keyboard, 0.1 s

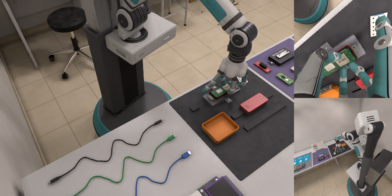R 307 769 711, 0 100 1, 54 0 -84, 27, tips 0 -20 145, 100 -33 139, 12 19 146, -12 19 146, -100 -33 140. Base. Camera 811, -3 76 65, 100 3 0

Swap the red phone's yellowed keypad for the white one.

> a3 r8 s2 x16 index -1 1 1
